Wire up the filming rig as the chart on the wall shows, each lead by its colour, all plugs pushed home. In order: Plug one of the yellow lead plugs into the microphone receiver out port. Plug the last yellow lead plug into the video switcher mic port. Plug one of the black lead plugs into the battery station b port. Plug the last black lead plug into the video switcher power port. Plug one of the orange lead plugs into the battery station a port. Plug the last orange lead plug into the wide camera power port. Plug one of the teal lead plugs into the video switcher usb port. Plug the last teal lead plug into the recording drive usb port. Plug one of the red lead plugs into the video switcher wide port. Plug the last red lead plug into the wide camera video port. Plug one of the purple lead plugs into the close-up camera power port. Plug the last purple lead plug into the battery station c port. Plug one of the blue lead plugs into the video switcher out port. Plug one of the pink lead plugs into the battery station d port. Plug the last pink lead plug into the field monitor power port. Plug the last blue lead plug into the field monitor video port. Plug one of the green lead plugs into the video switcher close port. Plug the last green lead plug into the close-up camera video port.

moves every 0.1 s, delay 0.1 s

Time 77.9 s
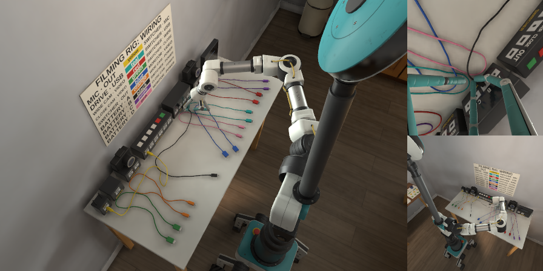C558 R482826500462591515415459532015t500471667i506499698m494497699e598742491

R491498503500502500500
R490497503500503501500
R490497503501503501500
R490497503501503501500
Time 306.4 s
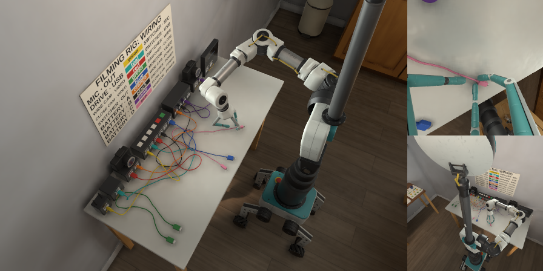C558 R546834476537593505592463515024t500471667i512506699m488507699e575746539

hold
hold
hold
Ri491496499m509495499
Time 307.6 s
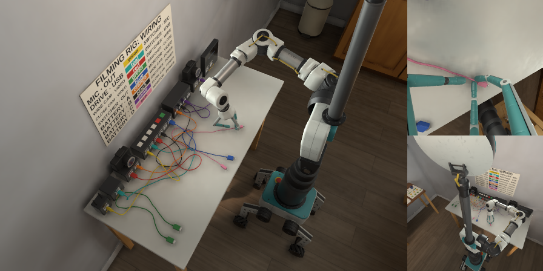C558 R547834476537593506592463515015t500471667i506501699m493501699e575746539

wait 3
R500499499
R500497499
R501494499
R501489499501498500500
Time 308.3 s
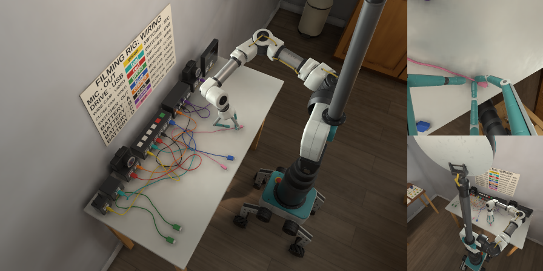C558 R547834476537593506592463515015t500471667i506501699m493501699e575746539

R502483498501495500500
R504477497501486500500
R507473497500476500500
R511472497500461500500e494477488
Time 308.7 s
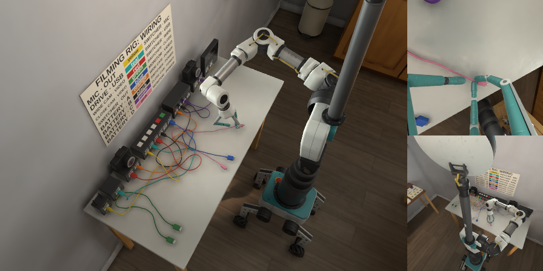C558 R547830476536593508591463519015t500471667i506501699m493501699e575744538

R513473498500449500500
R515476500501440500500
R514480504501435499500
R506485510501434499500
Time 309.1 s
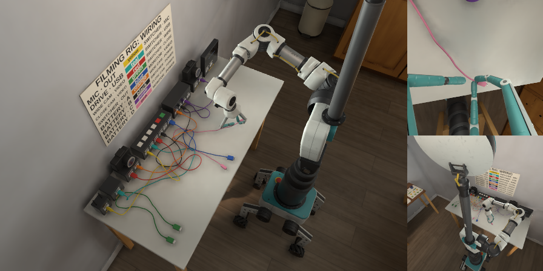C558 R550822477528593524571463560015t500471667i506501699m493501699e573736535

R494490516501435499500e512483509
R477495525501437499500e519487518
R462498532501439499500e524491523
R447499539501441500500e531497531
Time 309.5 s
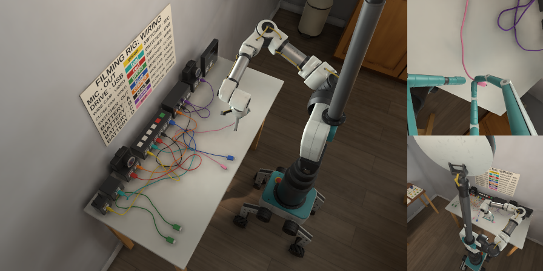C558 R546818484502593537506463593015t500471667i506501699m493501699e577730538

R438500544500442500500e535501533
R433500547500443500500e538506535
R432501548501445500500
R435503545501451501500
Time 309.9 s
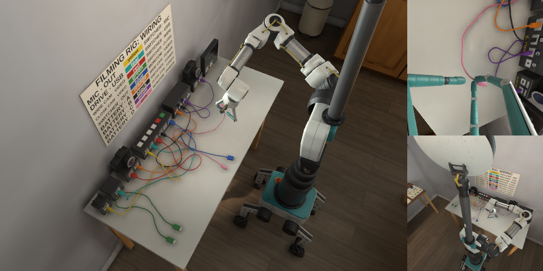C558 R528819495483593532455463582015t500471667i506501699m493500699e585730546

R441506540501458501500
R452509532501470501500
R462510524501480501500
R475510515
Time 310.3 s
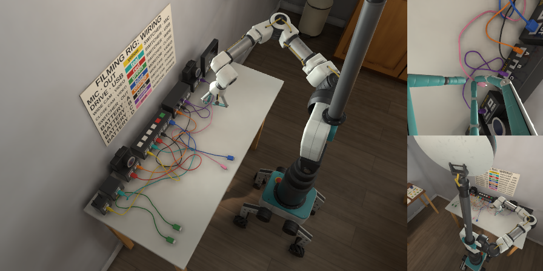C558 R506821509469593520421463549015t500471667i506502699m493500699e593736553

R484507508
R492504503
hold
hold
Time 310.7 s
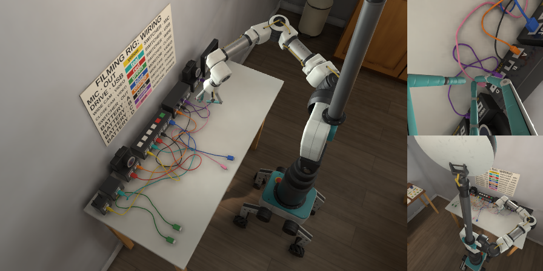C558 R501824512467593518418463544015t500471667i506502699m493500699e592738553

hold
hold
R497500501500498501500
R494501504501496502500
R492502507501494503500
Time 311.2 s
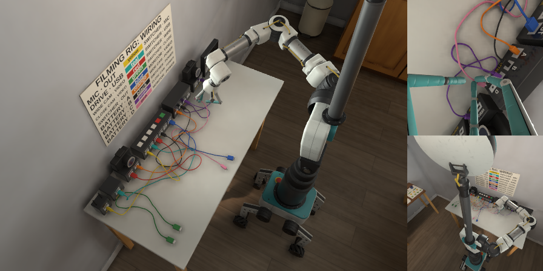C558 R500824513466592518418462543015t500471667i506502699m493500699e593738553

R491502508501493503500
R491502508501493503500
R491502508501494503500
R493501506501496502500
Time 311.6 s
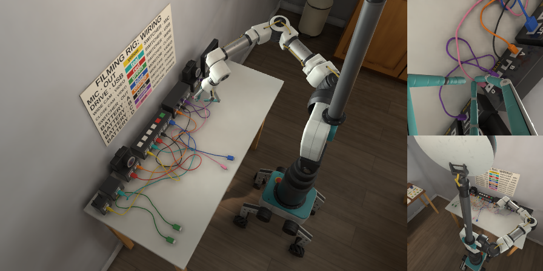C558 R497825515462591517417459537015t500471667i506502699m493500699e594740554

R494501504
R496500502
R496500501
R497500500
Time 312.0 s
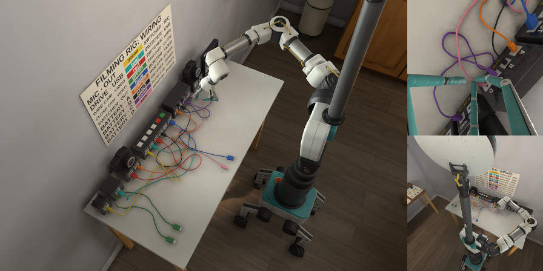C558 R494826517461591516416458534015t500471667i505502699m493500699e594741555

R497500500
R498500500
R497499501
R497498501
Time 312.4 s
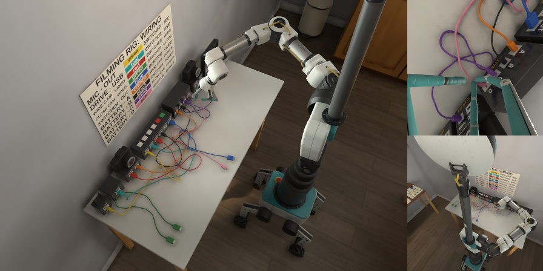C558 R494826518461591516416458534014t500471667i505501699m493500699e594741555

R497498501
hold
hold
hold
R497498500
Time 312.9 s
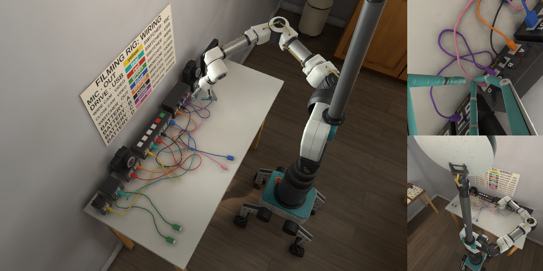C558 R493826518461591516416458534014t500471667i505500699m493498699e594741554

R495498501
R493498502
R492498503
R491498503
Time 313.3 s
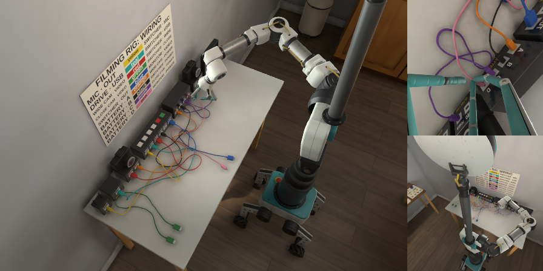C558 R492826518461591516416458534016t500471667i505497698m493496698e593741554

R491498504500501501500
R490498504i497508500m505510500
R490498504500502501500i495514500m506515500
R489498504i495516500m505516500
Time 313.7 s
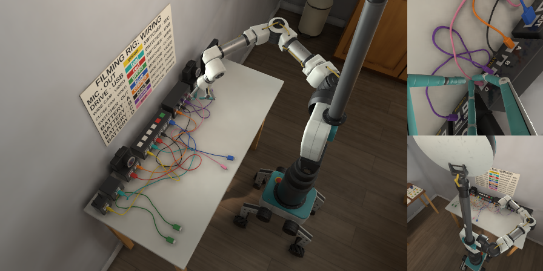C558 R490825519461591516416458535019t500471667i506494697m494492697e592742554

R489498505501502500500i494515501m503517502
R490497504501501501500i493515502m503517503
R492498504i493515503m502518504
R496499503
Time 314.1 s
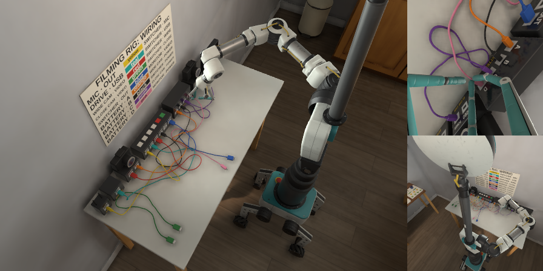C558 R490825519462591516416459536018t500471667i506495697m493493697e591742553

R502500501
R505502499
R507502497
R506502497
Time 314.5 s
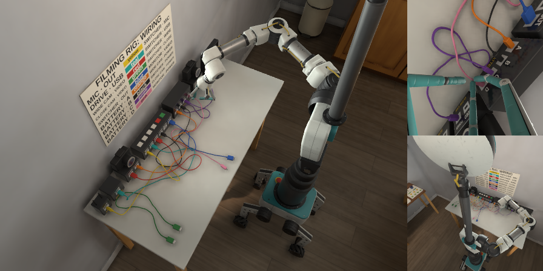C558 R491826518462591517417458537015t500471667i505502699m492501699e592742554

R504501498i496500497m509503498
Ri495496495m514500495
Ri495493495m518497493
Ri491492494m521496492
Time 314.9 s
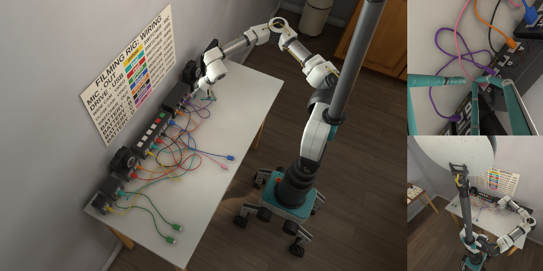C558 R492826519461591517417457536016t500471667i507503698m494503698e593741554

R501499497i487490494m521496492
Ri484491495m521496492
hold
Ri507504499m490506500
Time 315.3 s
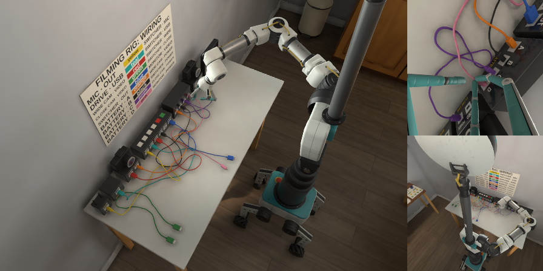C558 R492826519461590517417457537015t500471667i508502699m496501698e593741554

Ri508505498m492506498
Ri508504498m493506498
Ri503501500m493505500
Ri498499501m499501501
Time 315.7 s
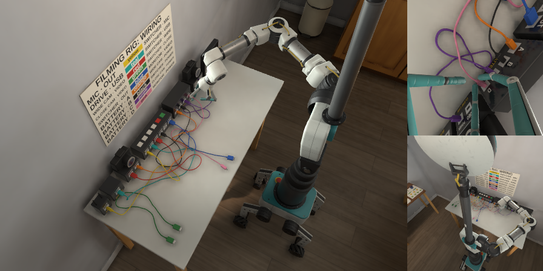C558 R492826518461591517417458536027t500471667i515506697m487508696e593741554

Rm502498502
Ri497500502m503498502
hold
hold
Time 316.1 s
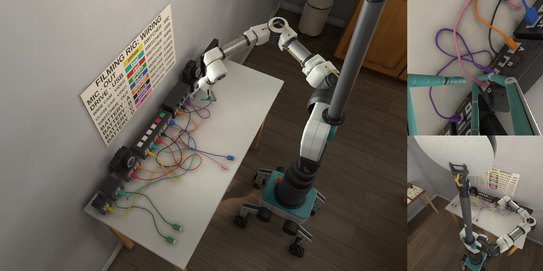C558 R492826518461591517417458536025t500471667i513506699m488506699e593741554

Rm502499501
Rm503499501
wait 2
R501497498m502501499
R502495498m501502498
R505489496m500503497
R507483494500501500500m497503498e504490501
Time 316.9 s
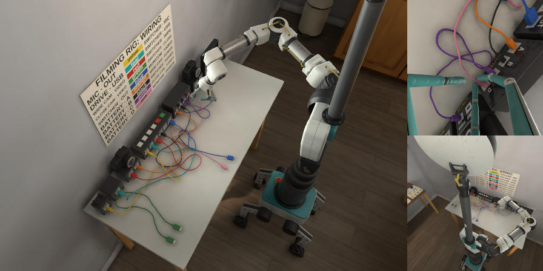C558 R493826518461591517417458536022t500471667i512506699m491505699e593741554

R511478489500505500500m497501500
R513476482500510499500m499499502
R513478470500519499500i499501500
R512482460500528499500
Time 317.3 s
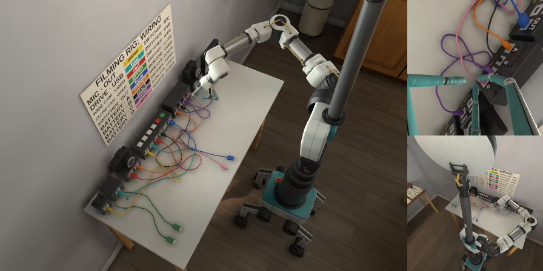C558 R495820516462591518419458540025t500471667i512506699m488508698e594737554

R510488451500538499500
R509493445500545499500
R507497442500549500500
R506499442500551500500
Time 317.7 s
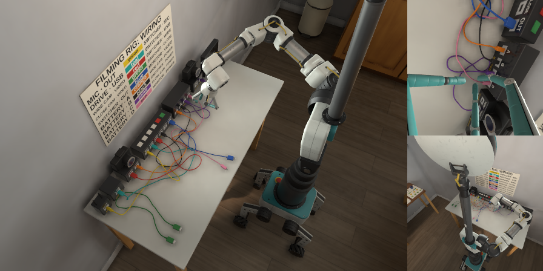C558 R500816501474591532442459571024t500471667i511507699m489507699e577732538

R506500442500551500500
R506501443500551500500e457509437
R506501444500551500500e463511439
R506501445500552500500e469513442
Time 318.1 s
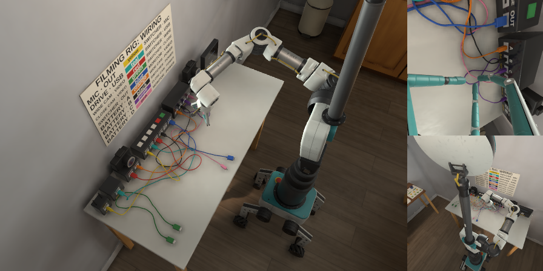C558 R503816485493591540482459590024t500471667i511507699m489507699e565733523

R506501446500552500500e476508445
R506501448500552501500e480510450
R507501449500551501500e484513457
R507501450499551501500e487518465
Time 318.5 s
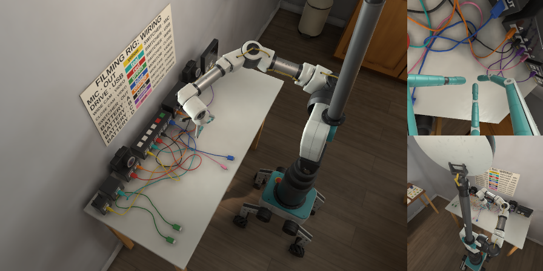C558 R506817468516591537534460585024t500471667i511507699m489507699e556736504

R508502451499551501500
R508502451499551501500
R510502452500551501500
R510502452500551501500
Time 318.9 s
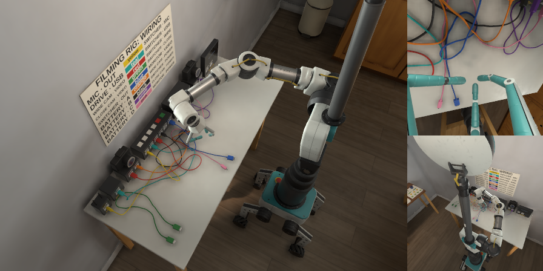C558 R509818452532592523575461554024t500471667i511507699m489507699e553741494

R512503453500552501500
R512505453500552501500
R514507453500552500500
R514509454500551500500
